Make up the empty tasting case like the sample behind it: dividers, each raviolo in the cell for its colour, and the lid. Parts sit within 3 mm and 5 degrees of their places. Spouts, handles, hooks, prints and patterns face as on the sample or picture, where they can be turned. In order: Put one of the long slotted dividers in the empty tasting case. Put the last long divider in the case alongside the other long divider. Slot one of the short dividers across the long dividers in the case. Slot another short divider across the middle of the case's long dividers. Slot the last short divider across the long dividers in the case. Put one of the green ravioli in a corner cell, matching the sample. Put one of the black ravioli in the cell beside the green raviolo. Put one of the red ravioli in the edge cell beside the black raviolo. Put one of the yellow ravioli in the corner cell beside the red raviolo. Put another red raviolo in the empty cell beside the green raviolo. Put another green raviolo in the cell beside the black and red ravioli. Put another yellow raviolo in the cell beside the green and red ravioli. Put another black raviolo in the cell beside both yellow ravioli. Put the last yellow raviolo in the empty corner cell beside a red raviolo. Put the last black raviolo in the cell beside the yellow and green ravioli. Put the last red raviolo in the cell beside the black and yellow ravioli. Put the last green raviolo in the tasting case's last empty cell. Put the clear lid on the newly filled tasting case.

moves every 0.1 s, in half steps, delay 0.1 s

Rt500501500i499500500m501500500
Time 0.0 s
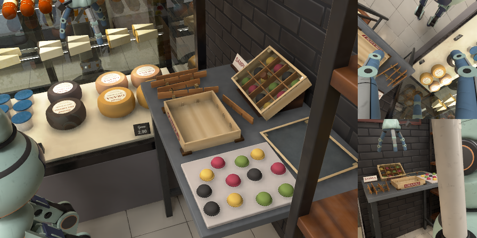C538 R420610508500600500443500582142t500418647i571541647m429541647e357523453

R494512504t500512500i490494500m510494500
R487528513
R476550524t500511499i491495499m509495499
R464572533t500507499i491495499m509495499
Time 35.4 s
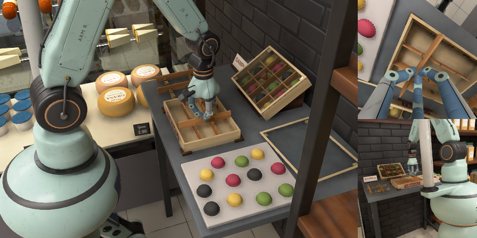C538 R507668467500600500473500596000t500491646i505505646m495505646e460535443

R500504500499496487500
R500510500500498489500
R500516500501500493500
R497516499
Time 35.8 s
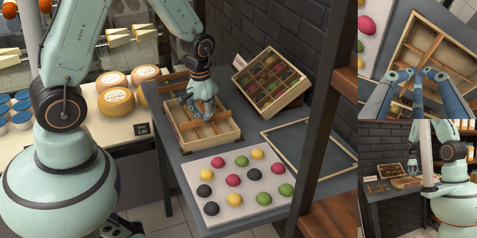C538 R507669467507600500472502596000t500491646i505505646m495505646e459535443

R497510499500500500500
R499508498499500503500
R502510499
R503510501499500503500
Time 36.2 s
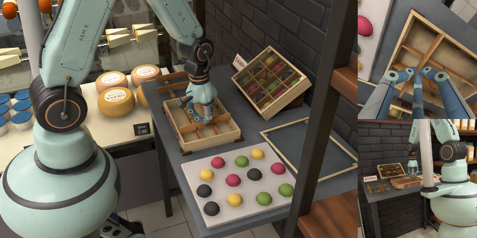C538 R507672467507600499472503596000t500491646i505505646m495505646e461536444

R501508502499500503500
R500504500
hold
hold
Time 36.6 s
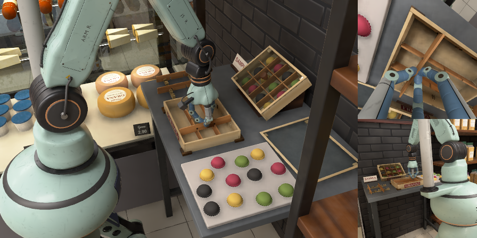C538 R507673467506600499472503596000t500491646i505505646m495505646e462537445

hold
R500500500503500501500
hold
R500508500503500503500
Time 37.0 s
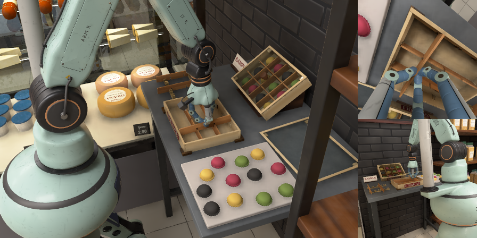C538 R507673467505600500472502596000t500491646i505505646m495505646e462537445

R501514502
R501510502500500500500
R499504503495500498500
R498506501
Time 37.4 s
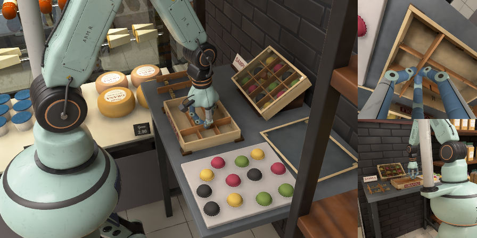C538 R507675468504600500472501596000t500491646i505505646m495505646e464538445

R500512500
hold
hold
hold
